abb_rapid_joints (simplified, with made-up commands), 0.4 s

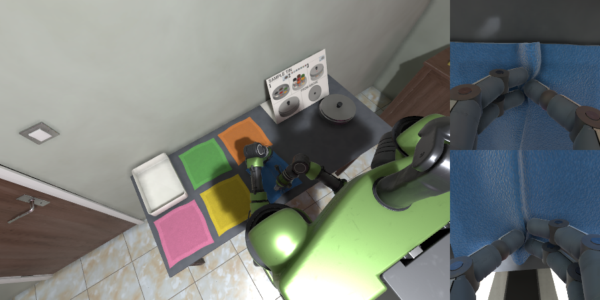R joints -28 -22 127 35 -84 121, 287 -41 821, 0 0 -100, 1 -100 0, 1, tips 0 -9 144, 12 11 144, -12 6 147. L joints -27 6 99 35 -86 121, 455 -40 821, 0 0 -100, 0 -100 0, 0, tips 0 8 144, 12 -6 147, -12 -7 144. Torso joints 614. Base. Camera 69 300 1980, 44 -15 -89, -50 -86 -10
T_ROB_R: MoveAbsJ [-28.3,-22.4,127.0,34.6,-84.3,120.7], v10, fine, tool0;
T_ROB_R: g_MoveTo 0.6;
T_ROB_R: Set_thumb [0.0,-9.4,144.3];
T_ROB_R: Set_index [11.5,10.6,143.9];
T_ROB_R: Set_middle [-11.5,6.1,147.3];
T_ROB_L: MoveAbsJ [-27.0,6.4,99.5,35.1,-85.7,120.7], v10, fine, tool0;
T_ROB_L: g_MoveTo 0.0;
T_ROB_L: Set_thumb [0.0,7.8,144.1];
T_ROB_L: Set_index [11.5,-5.7,146.9];
T_ROB_L: Set_middle [-11.5,-7.3,144.1];
Set_torso [614.2];
Set_base [0.0,0.0,0.0];

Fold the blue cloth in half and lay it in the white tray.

T_ROB_R: MoveAbsJ [-26.7,-21.8,132.6,36.5,-89.3,123.0], v80, fine, tool0;
T_ROB_R: g_MoveTo 0.0;
T_ROB_R: Set_thumb [0.0,6.6,136.5];
T_ROB_R: Set_index [11.5,3.6,141.9];
T_ROB_R: Set_middle [-11.5,-11.1,139.2];
T_ROB_L: MoveAbsJ [-26.3,7.2,104.7,36.5,-90.2,123.7], v100, fine, tool0;
T_ROB_L: Set_thumb [0.0,-7.5,135.6];
T_ROB_L: Set_index [11.5,10.4,138.9];
T_ROB_L: Set_middle [-11.5,0.0,141.0];
Set_base [0.0,-0.2,0.0];
